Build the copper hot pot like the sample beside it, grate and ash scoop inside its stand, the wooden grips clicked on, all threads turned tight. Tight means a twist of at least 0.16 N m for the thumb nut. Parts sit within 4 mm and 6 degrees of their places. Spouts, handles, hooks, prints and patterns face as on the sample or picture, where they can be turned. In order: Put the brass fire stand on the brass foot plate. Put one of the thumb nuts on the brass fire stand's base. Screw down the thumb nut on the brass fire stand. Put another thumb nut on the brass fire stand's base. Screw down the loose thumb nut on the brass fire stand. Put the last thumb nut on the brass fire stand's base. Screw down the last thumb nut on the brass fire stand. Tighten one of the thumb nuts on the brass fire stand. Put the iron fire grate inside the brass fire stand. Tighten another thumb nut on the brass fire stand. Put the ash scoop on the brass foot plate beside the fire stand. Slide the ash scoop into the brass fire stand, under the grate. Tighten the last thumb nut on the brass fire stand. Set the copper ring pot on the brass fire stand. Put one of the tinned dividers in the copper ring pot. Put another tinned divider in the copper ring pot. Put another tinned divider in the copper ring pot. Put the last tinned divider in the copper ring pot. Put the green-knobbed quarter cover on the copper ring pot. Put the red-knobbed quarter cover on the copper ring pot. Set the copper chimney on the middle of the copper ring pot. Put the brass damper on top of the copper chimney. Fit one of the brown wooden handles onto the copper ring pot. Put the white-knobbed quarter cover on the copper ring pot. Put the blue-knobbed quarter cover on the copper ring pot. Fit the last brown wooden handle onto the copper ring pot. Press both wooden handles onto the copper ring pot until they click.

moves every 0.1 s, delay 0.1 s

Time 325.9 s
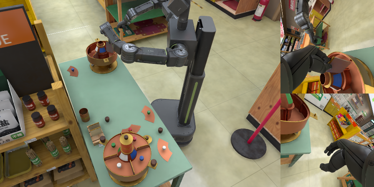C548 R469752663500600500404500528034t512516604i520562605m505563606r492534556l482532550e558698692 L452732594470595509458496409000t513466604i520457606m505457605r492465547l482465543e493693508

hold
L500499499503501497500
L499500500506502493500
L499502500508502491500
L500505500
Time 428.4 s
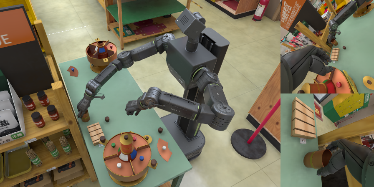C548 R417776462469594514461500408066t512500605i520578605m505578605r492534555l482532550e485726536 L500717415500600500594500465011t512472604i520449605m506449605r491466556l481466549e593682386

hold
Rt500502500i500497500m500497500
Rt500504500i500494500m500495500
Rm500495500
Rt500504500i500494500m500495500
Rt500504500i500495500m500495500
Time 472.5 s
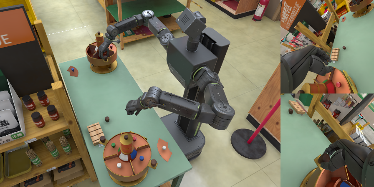C548 R443748570501600497423499436021t512520605i520554605m505553605r491536547l482535543e524698624 L501717415500600500594500465011t512472604i520449605m506449605r491466556l481466549e593682386

Rt504523493
hold
hold
hold
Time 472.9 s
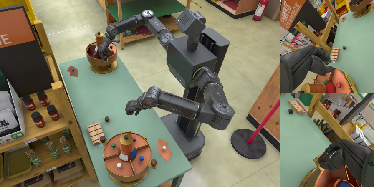C548 R443748570501600497423499436021t512520605i520554605m505553605r491536547l482535543e524699624 L500717415500600500594500465011t512472604i520449605m506449605r491466556l481466549e593682386

hold
R501499500
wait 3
R501500500t503519495i498488496m500495498
Rt501507499i499495499m500498499
Rt500499500i500501500m500501500
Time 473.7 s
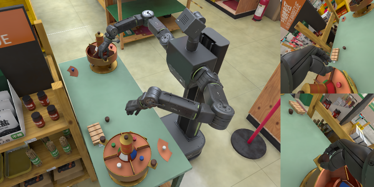C548 R443748570501600497423499436021t512520605i520554605m505553605r491536547l482535543e524699624 L500717415500600500594500465011t512472604i520449605m506449605r491466556l481466549e593682386

Rt500499500i500501500m500501500
Rt500499500i500502500m500502500
Rt500498500i500502500m500503500
Rt500496500i500505500m500506500r500500501l500500501
Rt500495500i500507500m500508500l500499503
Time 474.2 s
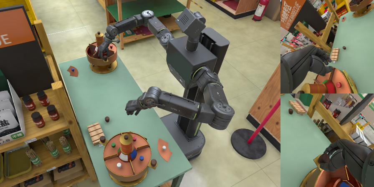C548 R443748570502600497423499436028t512517605i520557606m505556605r491536547l482535543e524699624 L500717415500600500594500465011t512472604i520449605m506449605r491466556l481466549e593682386

Rt500498500r500498505l500499502
Rr500499503l501498504
Rt501501500l500500503
Rr500500502
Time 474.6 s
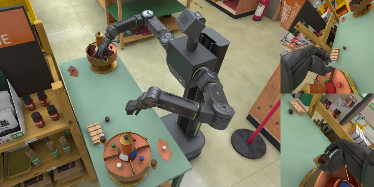C548 R443748570502600497423499436037t512514605i520564606m505564605r491534551l482533547e524699624 L500717415500600500594500465011t512472604i520449605m506449605r491466556l481466549e593682386

Rl500500501
Rl500500501
Rr500500502
Rl501500501
Rr500500502
hold
Rl500499501
R502499499
hold
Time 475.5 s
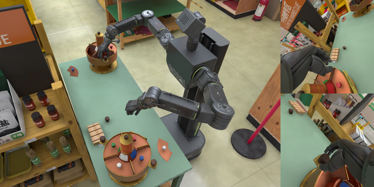C548 R443748570502600497423499436037t513514605i520564606m505564605r491534555l482533550e524699624 L500717415500600500594500465011t512472604i520449605m506449605r491466556l481466549e593682386

hold
R502499499
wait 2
R501499500
R501496500 L503501500500501500500t500506500i500495500m500495500
R502490500 L506505499500503500500t500510500i500490500m500490500
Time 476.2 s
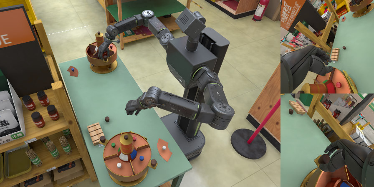C548 R443748569502600497423499436037t513514605i520564606m505564605r491534555l482533550e524698624 L500717415500600500594500465011t512472604i520449605m506449605r491466556l481466549e593682386

R502482497 L512512498500507500500
R501471489 L520521496500511500500
R499472476 L527530494500516500500
R497483457501500501500 L533537492500520500500
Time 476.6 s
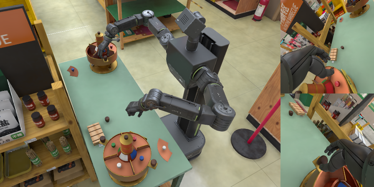C548 R443744568502600497423499436037t513514605i520564606m505564605r491534555l482533550e524698624 L503720415500600500591500460029t512481604i520440605m506440605r491466556l481466549e595685385

R495500444502500501500 L537542492500523500500
R495514439 L539544492500524500500
R496522444502500501500 L540545492500524500500
R497527456 L540545492500524500500
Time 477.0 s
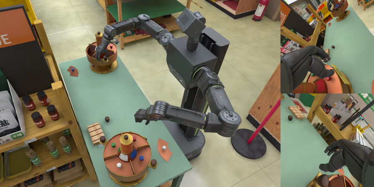C548 R441742551501600499423500436037t513514605i520564606m505564605r491534555l482533550e511707616 L515735412500600500578500437030t512482604i520439605m506439605r491466556l481466549e606695383

R499527469 L541545493500524500500
R500524482500500501500 L540547493500525500500
R501518492 L540549493500525500500
R501511497 L539552492500525499500
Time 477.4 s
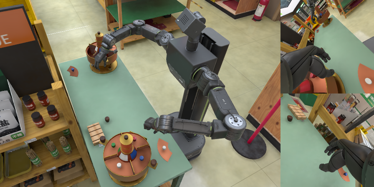C548 R440750541501600500423500436037t513514605i520564606m505564605r491534555l482533550e507711613 L526748410499600500561500420030t512482604i520439605m506439605r491466556l481466549e612700383

L538554492500523499500e509510500
L535555493500521499500e504509500
L530552495500518500500e500507500
L522547496500514500500
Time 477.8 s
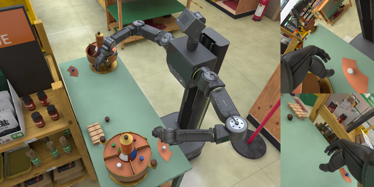C548 R440752540500600500423500436037t513514605i520564606m505564605r491534555l482533550e507712612 L538765407500600500538500407030t512482604i520439605m506439605r491466556l481466549e616704384

L515538498500509500500
R501499501 L509529499499505500500
L505519500
hold
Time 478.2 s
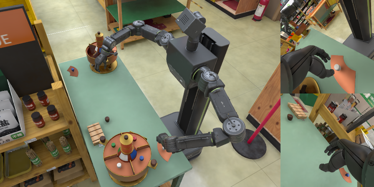C548 R440752540500600500423500436037t513514605i520564606m505564605r491534555l482533550e507712612 L544780406500600501525501403030t512482604i520439605m506439605r491466556l481466549e615706383

L501504500
L501501500500500500500
hold
hold
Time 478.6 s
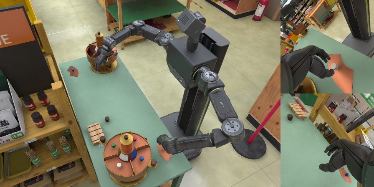C548 R440752540500600500423500436037t513514605i520564606m505564605r491534555l482533550e507712612 L545782406500600500525500403030t512482604i520439605m506439605r491466556l481466549e614707383

L500502500
L500504501
L500509501
L501512501
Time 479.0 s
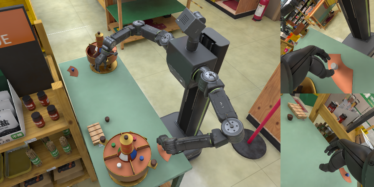C548 R440752540500600500423500436037t513514605i520564606m505564605r491534555l482533550e507712612 L545783406500600500525500403030t512482604i520439605m506439605r491466556l481466549e614707383

L501514500
L501513500
L501510500
L501508501
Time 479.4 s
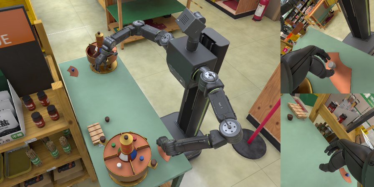C548 R440752540500600500423500436037t513514605i520564606m505564605r491534555l482533550e507712612 L545787406500600500525500403030t512482604i520439605m506439605r491466556l481466549e612708383

hold
hold
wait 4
L501499499
hold
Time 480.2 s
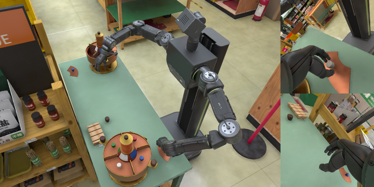C548 R440752540500600500423500436037t513514605i520564606m505564605r491534555l482533550e507712612 L545789406500600500525500403030t512482604i520439605m506439605r491466556l481466549e612708383

hold
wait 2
Lt500495500i500505500m500504500l501501501
hold
Lt500495500i500506500m500504500
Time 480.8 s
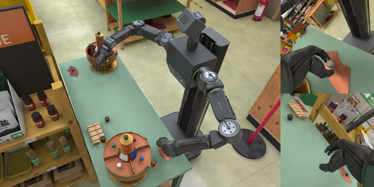C548 R440752540500600500423500436037t513514605i520564606m505564605r491534555l482533550e507712612 L545789405500600500525500403026t512480604i520442605m506441605r491466556l482467550e612708383

Lt500496500i500506500m500504500
Lt500497500i500506500m500504500
Lt500499500i500501499m500504500
Lt500501500i499500499m500504500
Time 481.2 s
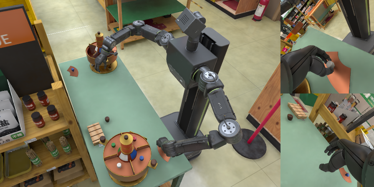C548 R440752540500600500423500436037t513514605i520564606m505564605r491534555l482533550e507712612 L545789405500600500525500403018t512476605i521447606m506446605r491466556l482467550e612708383

Lm500504501
Lm500504500
Lt501495499i500501500m500500499
Lt501492498i500502499m500500498r500500498l500500498
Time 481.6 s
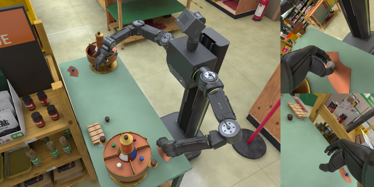C548 R440752540500600500423500436037t513514605i520564606m505564605r491534555l482533550e507712612 L545789405500600500525500403017t512478605i520447605m506450605r491466556l482467550e612708383

Lt501493499i500502500
Lm500502500r500500497
Li499504499m499503499l501500498
Lt500494498r500500498
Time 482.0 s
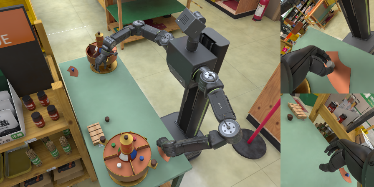C548 R440752540500600500423500436037t513514605i520564606m505564605r491534555l482533550e507712612 L545789405500600500525500403016t513475604i520446605m506448605r491466553l482467548e612708383

Lt500493498i499505499m500504499r500500498l501500498
Lr500500498l500500498
hold
R501498500 L501499500r500499498l500499499
R501493500 L501493500
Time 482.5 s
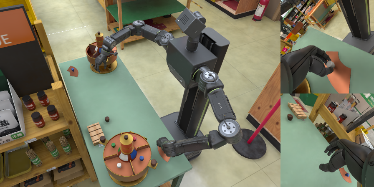C548 R440752540500600500423500436037t513514605i520564606m505564605r491534555l482533550e507712612 L545789405500600500525500403015t512475604i520447605m506450605r492466551l482467545e612708383

R501486500 L501486500t500492498r500499498l500499499
R501474500 L500475500
R501462501 L501469501t501492498r500499499l500499499
R501450501 L501469501t501491498i500505498r500499499
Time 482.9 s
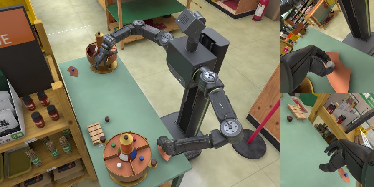C548 R440747540500600500423500436037t513514605i520564606m505564605r491534555l482533550e507711612 L545784405500600500525500403015t512475604i520447606m506450605r492465549l482466544e613708383

R500440501 L501475501i500506498
R501435501 L501484500t501490497i499506498m499504498r500499499l500500499
R501433500e485486487
R501435500e487479488 Le499499499
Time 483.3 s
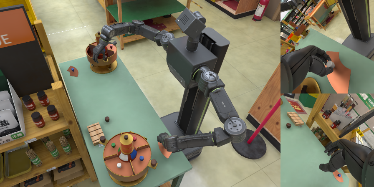C548 R440729540500600500423500436037t513514605i520564606m505564605r491534555l482533550e504709610 L545776405500600500525500403014t512475604i520447605m505450605r492464548l482465543e616706384

R501439500e490469490 Le499499499
R501447500e495465493
R501456501e498464495
R501466501e500470496
